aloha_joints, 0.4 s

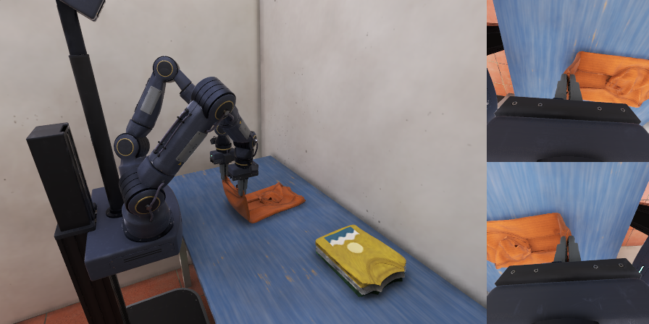R joints -6 40 16 104 -33 52 -51, 425 -76 154, -7 5 -100, -99 -10 7, 3. L joints -27 37 -12 109 -11 43 -58, 409 85 153, -7 -6 -100, 99 10 -7, 4. Torso joints 573. Base. Camera 61 -980 731, 35 84 -42, 92 -40 -4
[-0.471, 0.649, -0.211, 1.900, -0.186, 0.758, -1.020, 0.04, -0.111, 0.703, 0.283, 1.821, -0.576, 0.904, -0.888, 0.03, 0.573, 0.000, 0.000, 0.000]

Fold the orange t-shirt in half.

[-0.420, 0.687, -0.190, 1.753, -0.164, 0.888, -1.074, 0.03, -0.102, 0.757, 0.298, 1.661, -0.537, 1.032, -0.959, 0.00, 0.573, 0.000, 0.000, 0.000]
